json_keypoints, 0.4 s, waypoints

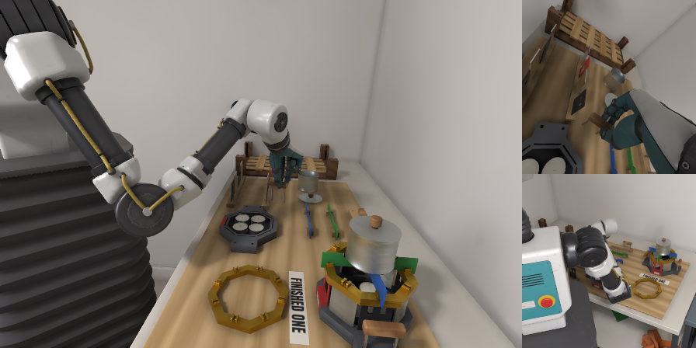R 486 -263 115, 4 -1 -100, 90 42 4, 9, tips 15 34 124, 24 58 125, 5 57 125, -10 43 56, -22 42 51. Base. Camera 27 -773 391, 57 75 -35, 80 -60 1
{"arm": {"points": [481.1, -262.2, 235.0, 473.3, -269.3, 114.6, 499.3, -257.2, 115.6], "thumb": [15.3, 34.1, 124.3], "index": [23.6, 58.3, 125.1], "middle": [5.4, 57.2, 125.5], "ring": [-9.8, 43.0, 55.7], "little": [-21.7, 42.1, 50.8]}, "base": [0.0, 0.0, 0.000]}

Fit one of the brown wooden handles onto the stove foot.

{"arm": {"points": [442.4, -226.1, 236.2, 439.8, -232.5, 116.0, 454.4, -218.9, 116.6], "thumb": [17.2, 53.8, 116.8], "index": [21.7, 49.4, 121.5], "middle": [5.4, 47.2, 120.6], "ring": [-9.9, 43.2, 55.5], "little": [-21.2, 41.7, 51.1]}, "base": [0.1, 0.1, 0.000]}
